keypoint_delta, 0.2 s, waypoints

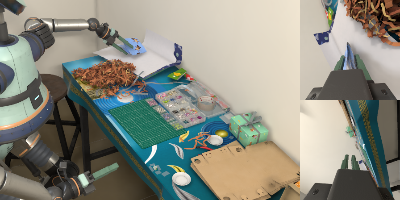R -85 976 1037, 78 -1 62, -30 87 40, 9. L -75 983 1936, 78 62 9, -62 78 -7, 34. Camera 1808, 2 56 83, 100 -4 0

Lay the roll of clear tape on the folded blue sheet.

R500500500501496498499504502 L500500500494508499506492500
